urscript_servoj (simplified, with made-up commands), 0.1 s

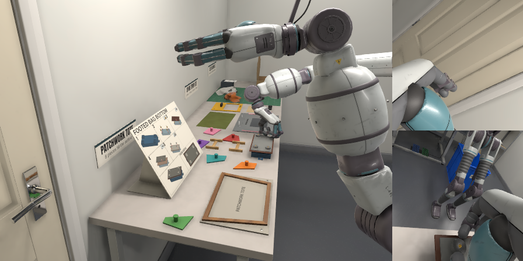R joints 99 50 -97 65 115 -98 -137, 687 -435 47, 0 0 -100, -87 50 0, 15, tips 24 34 133, 26 82 136, 9 55 92. L joints 69 23 2 114 11 -81 107, 839 365 588, 89 -45 -9, -43 -88 19, 119, tips 21 14 152, 30 -130 154, 6 -130 154. Torso joints 484. Base. Camera 672 1017 636, 26 -89 -36, -96 -28 -1
right: servoj([1.7352, 0.8657, -1.6858, 1.1312, 2.0070, -1.7170, -2.3843])
right: rq_move(224)
right: set_thumb([0.024, 0.034, 0.133])
right: set_index([0.026, 0.082, 0.136])
right: set_middle([0.009, 0.055, 0.092])
left: servoj([1.1960, 0.4101, 0.0385, 1.9839, 0.1985, -1.4178, 1.8656])
left: rq_move(0)
left: set_thumb([0.021, 0.014, 0.152])
left: set_index([0.030, -0.130, 0.154])
left: set_middle([0.006, -0.130, 0.154])
set_torso([0.484])
set_base([0.000, 0.000, 0.0000])

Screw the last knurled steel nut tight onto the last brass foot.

right: servoj([1.7352, 0.8650, -1.6867, 1.1301, 2.0067, -1.7193, -2.3837])
right: rq_move(232)
right: set_thumb([0.024, 0.037, 0.133])
right: set_index([0.026, 0.078, 0.136])
right: set_middle([0.009, 0.055, 0.093])
left: set_thumb([0.021, 0.013, 0.152])
set_base([0.000, 0.000, -0.0001])
